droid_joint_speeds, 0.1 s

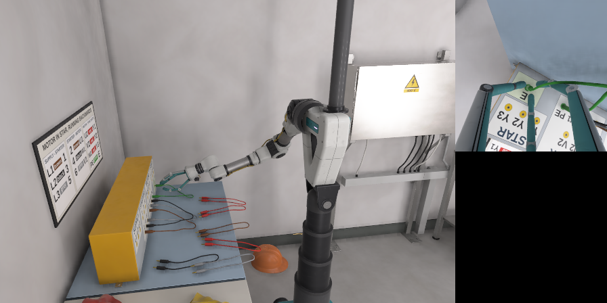R joints 0 48 -16 85 3 -9 -43, 675 -510 905, 93 1 -37, -1 100 0, 27, tips 0 -20 200, 17 10 200, -17 10 200. Torso joints 464. Base. Camera 477 1030 1675, -10 -93 -36, -99 11 -3

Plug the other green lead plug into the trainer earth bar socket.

[0.00, 0.00, 0.00, 0.00, 0.00, 0.00, 0.00, 0.91, 0.000, 0.016, 0.000, -0.013, -0.008, 0.000, 0.012, -0.014, 0.001, 0.000, 0.000, 0.000, 0.00]
